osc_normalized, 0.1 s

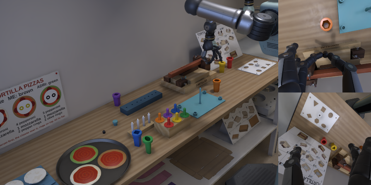R 473 -354 320, 0 0 -100, -64 77 0, 126, tips 0 -76 145, 23 103 129, 0 74 146, -23 102 129. L 488 47 185, 0 -2 -100, 28 96 -2, 11, tips 0 17 145, 23 -78 145, 0 -11 146, -23 -78 146. Base. Camera -593 1542 949, 68 -56 -47, -66 -74 -8

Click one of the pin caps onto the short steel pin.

[-0.006, 0.000, 0.003, 0.003, -0.003, 0.000, -1.00, 0.000, 0.000, 0.000, 0.000, 0.000, 0.000, 0.000, 0.000, 0.000, 0.000, 0.000, 0.000, -0.007, 0.000, 0.003, 0.000, 0.000, 0.000, 1.00, 0.000, 0.000, 0.000, 0.000, 0.000, 0.000, 0.000, 0.000, 0.000, 0.000, 0.000, 0.000, 0.022, 0.000, 0.000]
